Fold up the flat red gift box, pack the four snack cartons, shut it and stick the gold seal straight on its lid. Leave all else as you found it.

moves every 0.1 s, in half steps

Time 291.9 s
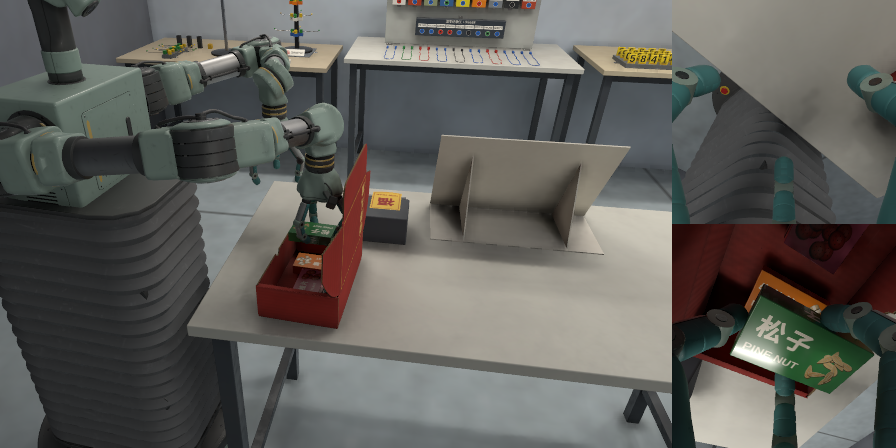C530 R495644488500600500403500523060t500462646i532520646m467520646e452575433 L467637548500600500592500461101t500558647i550471647m449471646e454578616

R512566524
R502572505
R499568497
R496554498500500500500
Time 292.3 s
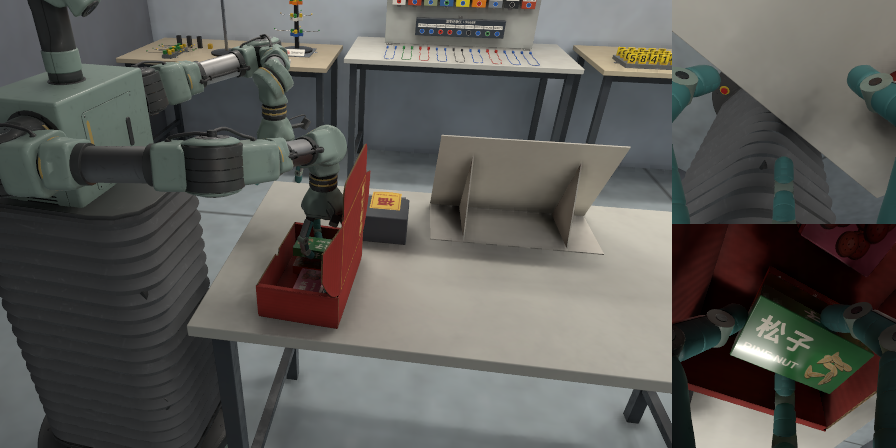C530 R497656491500600500403500525060t500462646i532520646m467520646e453583437 L467637547500600500592500461101t500558647i550471647m449471646e454578616

R496536498
R497518501
R498506499
hold
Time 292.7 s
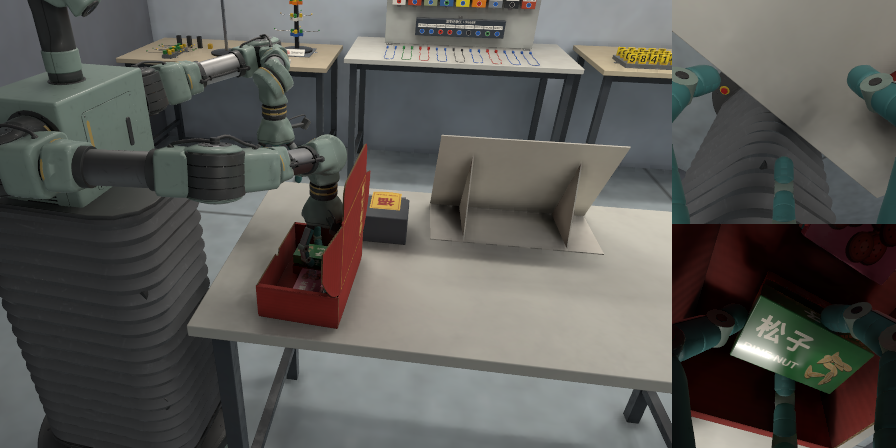C530 R497661491500600500403500525060t500462646i532520646m467520646e453586438 L467637547500600500592500461101t500558647i550471647m449471646e454578616

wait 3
R495498496
R496498494
hold
hold
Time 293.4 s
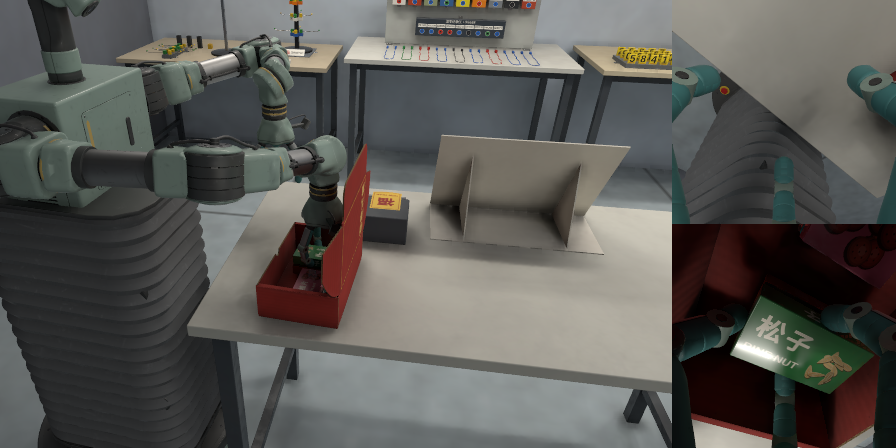C530 R497661491500600500403500525060t500462646i532520646m467520646e453586437 L467637547500600500592500461101t500558647i550471647m449471646e454578616

hold
hold
Rt500502500i493498499m507498499 L524484488494526500500t500492500i493504500m508504500
Rt500499500i499500500m501500500 L553472477488552502500t500489500i490506500m511506500
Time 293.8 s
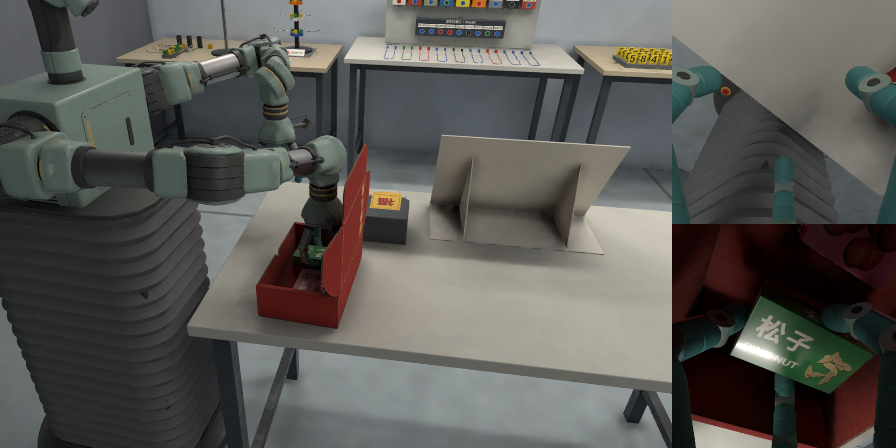C530 R497661491500600500403500525060t500462646i532520646m467520646e453586437 L467637547499600499591500459099t500557647i550471647m450471647e454578616

Rt500498500i501501500m499501500 L577460467483572499500t500490500i490506500m511506500
Rt500497500i502501500m498501500 L582460465481578499500t500493500i490506500m510506500
R496494498t500496500i503502500m497502500 L582458465480580496500t500493500i490506500m510506500
R496484498t500492500i507504500m493504500 L581458467479580493500t500489500i490506500m510506500
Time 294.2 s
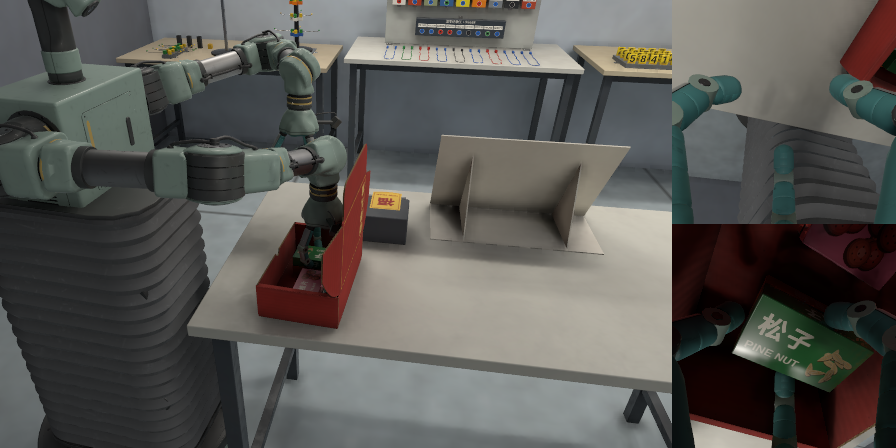C530 R497661491500600500403500525067t500458646i535522647m464522647e453586437 L483630541496599488561493421068t500544647i536479647m465480647e456575612

R496462498t500485500i514507500m486508500 L579458466478580491500t500488500i490506500m510506500
R496438498t500485500i514507500m487507500 L579458466479578489500t500489500i496503500m504503500
R496416498t500488500 L580458464478578486500t500495500i496503500m504502500
R494404493501496498500t500492500 L582458465478578484500t500497499i496502499m504502499
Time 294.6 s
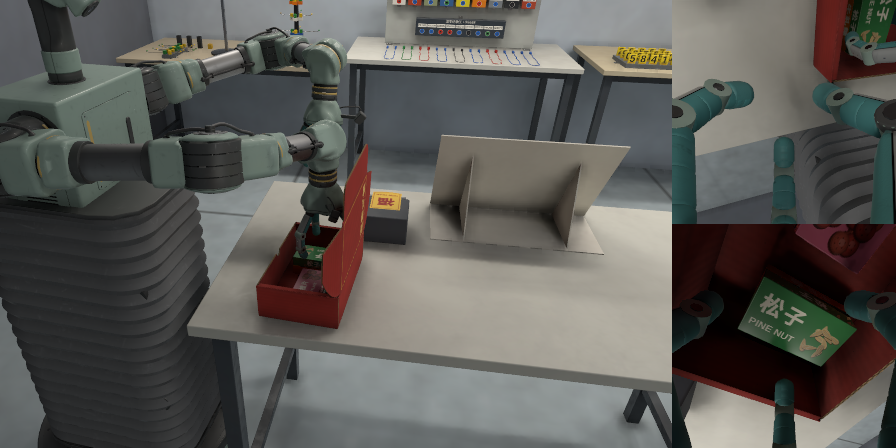C530 R497653491500600500403500525096t500444647i548528647m451529647e453581437 L495624535495598479525481405050t500532647i529483647m471483647e460573607

R484402472503480497500t500495500 L582458465477578482500t500492497i487507496m512507496
R469406444509460495500 L582458465478578480500t500497499i497502499m503502499
R454416418512442492500t500501500 L580460464477576477500t500493499i492504498m507505498
R446422402514432488500t500502500 L580460464477576477500t500504502i505497502m494497502
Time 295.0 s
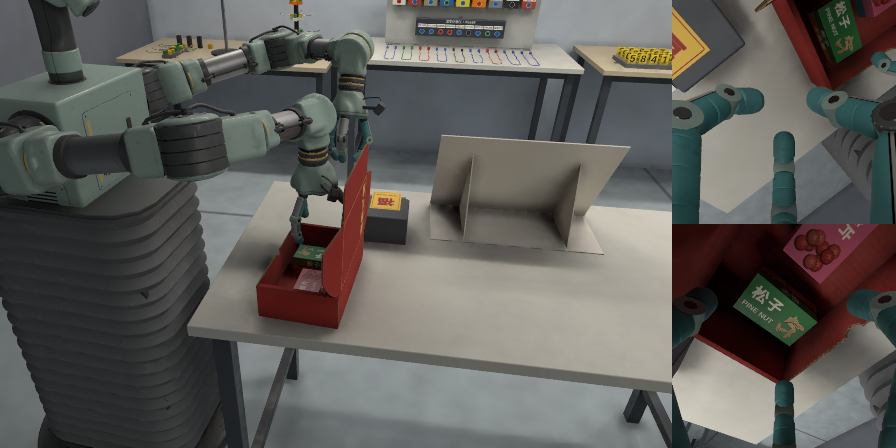C530 R492636482503600505400503502101t500440647i550529647m450529647e449570425 L511617528492594468474467409034t500526645i521488645m479488645e465570598

R441428397512426486500 L580460464476574475500m495497502
R441428397511426485500t500502500 L574462468476570475500
R441430397510424482500t500501500 L552472478482550480500
R441430397510426482500 L526484489
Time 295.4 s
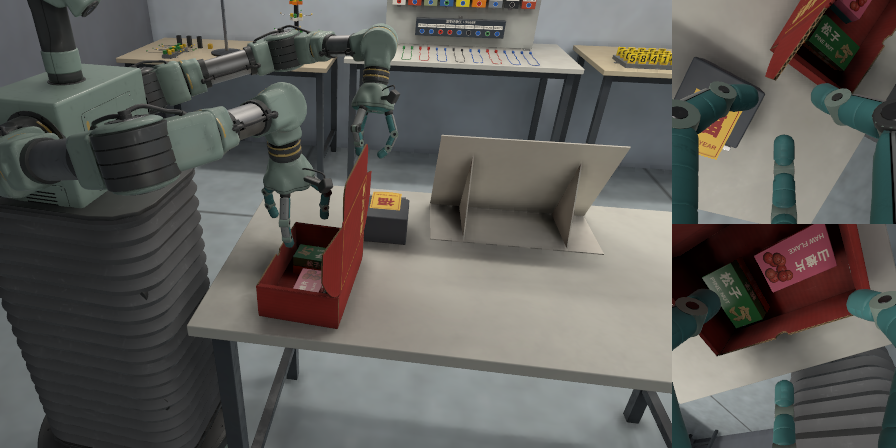C530 R483624465509599514409514460100t500442647i550529647m450529647e438563402 L523611523490591459440462430045t500531647i526485646m474485647e470569588

R442430396508424480500
R448432396507424477500 L496496498499502497500
R469442396506424474500
R498452400505424472500
